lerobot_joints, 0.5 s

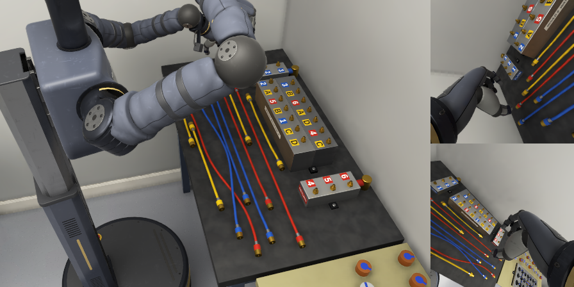R joints 128 27 -88 110 92 -101 79, 448 -73 1300, -2 -15 -99, 100 -4 -1, 37, tips 15 11 125, 15 81 125, 6 44 74, -10 40 66, -21 39 60. L joints 42 40 -36 121 24 -100 17, 538 249 1042, 11 40 -91, -96 27 1, 37, tips 15 -11 125, 15 -81 125, 6 -44 74, -10 -40 66, -21 -39 60. Torso joints 760. Base. Camera 8 -914 1888, 28 63 -72, 91 -41 0
{"right_j1.pos": 128.5, "right_j2.pos": 27.4, "right_j3.pos": -87.7, "right_j4.pos": 109.7, "right_j5.pos": 91.7, "right_j6.pos": -100.7, "right_j7.pos": 79.1, "right_grip.pos": 38, "right_thumb_x.pos": 15.3, "right_thumb_y.pos": 10.5, "right_thumb_z.pos": 124.7, "right_index_x.pos": 15.5, "right_index_y.pos": 80.5, "right_index_z.pos": 125.5, "right_middle_x.pos": 6.0, "right_middle_y.pos": 43.7, "right_middle_z.pos": 74.2, "right_ring_x.pos": -9.7, "right_ring_y.pos": 40.2, "right_ring_z.pos": 66.4, "right_little_x.pos": -21.0, "right_little_y.pos": 38.8, "right_little_z.pos": 60.0, "left_j1.pos": 41.6, "left_j2.pos": 39.9, "left_j3.pos": -36.1, "left_j4.pos": 120.6, "left_j5.pos": 24.4, "left_j6.pos": -99.8, "left_j7.pos": 17.4, "left_grip.pos": 38, "left_thumb_x.pos": 15.3, "left_thumb_y.pos": -10.5, "left_thumb_z.pos": 124.7, "left_index_x.pos": 15.5, "left_index_y.pos": -80.6, "left_index_z.pos": 125.5, "left_middle_x.pos": 6.1, "left_middle_y.pos": -43.6, "left_middle_z.pos": 74.4, "left_ring_x.pos": -9.7, "left_ring_y.pos": -40.4, "left_ring_z.pos": 66.3, "left_little_x.pos": -21.1, "left_little_y.pos": -38.8, "left_little_z.pos": 60.0, "t1.pos": 759.8, "forward.pos": 0.0, "left.pos": 0.0, "turn_left.pos": 0.0}

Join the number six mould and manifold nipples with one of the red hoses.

{"right_j1.pos": 125.5, "right_j2.pos": 40.4, "right_j3.pos": -94.4, "right_j4.pos": 119.5, "right_j5.pos": 84.2, "right_j6.pos": -103.3, "right_j7.pos": 72.5, "right_grip.pos": 12, "right_thumb_x.pos": 15.1, "right_thumb_y.pos": 29.8, "right_thumb_z.pos": 124.7, "right_index_x.pos": 15.6, "right_index_y.pos": 64.4, "right_index_z.pos": 125.6, "right_middle_x.pos": 6.1, "right_middle_y.pos": 43.7, "right_middle_z.pos": 74.1, "right_ring_x.pos": -9.8, "right_ring_y.pos": 40.2, "right_ring_z.pos": 66.2, "right_little_x.pos": -20.9, "right_little_y.pos": 38.9, "right_little_z.pos": 60.0, "left_j1.pos": 43.2, "left_j2.pos": 36.3, "left_j3.pos": -42.0, "left_j4.pos": 116.4, "left_j5.pos": 16.3, "left_j6.pos": -99.3, "left_j7.pos": 17.6, "left_grip.pos": 12, "left_thumb_x.pos": 15.1, "left_thumb_y.pos": -29.8, "left_thumb_z.pos": 124.7, "left_index_x.pos": 15.5, "left_index_y.pos": -64.4, "left_index_z.pos": 125.6, "left_middle_x.pos": 6.2, "left_middle_y.pos": -43.6, "left_middle_z.pos": 74.3, "left_ring_x.pos": -9.8, "left_ring_y.pos": -40.4, "left_ring_z.pos": 66.1, "left_little_x.pos": -20.9, "left_little_y.pos": -38.9, "left_little_z.pos": 60.0, "t1.pos": 759.6, "forward.pos": 0.0, "left.pos": 0.0, "turn_left.pos": 0.0}
